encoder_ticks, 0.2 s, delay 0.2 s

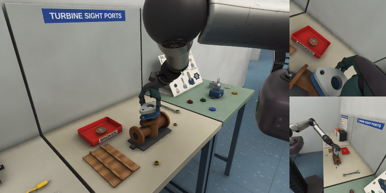R joints -51 84 -66 114 -44 -52 99, 540 -5 157, 0 0 -100, 100 -7 0, 65, tips 15 8 125, 24 88 125, 7 88 125, -10 43 56, -22 41 51. Torso joints 920. Base. Camera 121 543 505, 58 -71 -40, -78 -63 -1
1468,3008,1300,3346,1544,1455,3178,65,15,8,125,24,88,125,7,88,125,-10,43,56,-22,41,51,920,0,0,2048

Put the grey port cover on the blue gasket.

1470,3016,1308,3343,1557,1457,3173,50,17,40,120,23,70,124,6,71,122,-10,43,56,-21,41,51,921,0,0,2048
